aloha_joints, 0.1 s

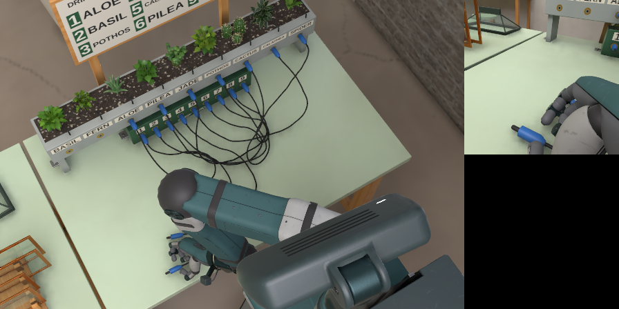R joints -41 85 123 -78 49, 325 280 9, -2 58 -81, 100 7 2, 14, tips 17 26 107, 17 67 108, 6 43 74. Torso joints 781. Base. Camera -135 363 1684, 36 -20 -91, -50 -87 -1
[-0.721, 1.478, 2.144, -1.364, 0.859, 0.15, 0.017, 0.026, 0.107, 0.017, 0.067, 0.108, 0.006, 0.043, 0.074, 0.781, 0.000, 0.000, 0.000]

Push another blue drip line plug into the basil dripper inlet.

[-0.736, 1.510, 2.098, -1.347, 0.858, 0.14, 0.017, 0.026, 0.107, 0.017, 0.068, 0.108, 0.006, 0.043, 0.074, 0.781, 0.000, 0.000, 0.000]
